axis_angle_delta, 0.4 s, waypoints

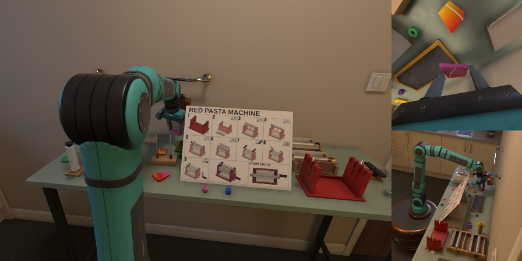R 671 -244 936, 24 -17 -96, 71 70 6, 57. Base. Camera -240 -58 1343, 87 -28 -41, -29 -96 3

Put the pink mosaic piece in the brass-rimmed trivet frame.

position: 0.0 -2.4 -2.3; rotation: -0.08 0.04 -1.00 34.8; gripper: 5.3
